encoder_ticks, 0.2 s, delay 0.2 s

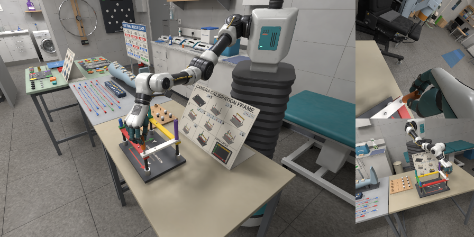R joints 56 16 43 17 -64 -12, 683 -383 1009, 0 2 -100, 100 0 0, 9, tips 16 36 124, 23 62 124, 4 59 121, -10 40 66, -21 39 60. Torso joints 449. Base. Camera 1176 9 1466, -77 -37 -52, -41 91 -4
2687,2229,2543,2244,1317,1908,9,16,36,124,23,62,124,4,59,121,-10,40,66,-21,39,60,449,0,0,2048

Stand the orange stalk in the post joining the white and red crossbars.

2685,2227,2531,2245,1331,1904,0,16,51,119,22,55,121,4,52,117,-10,40,66,-21,39,60,449,0,0,2048
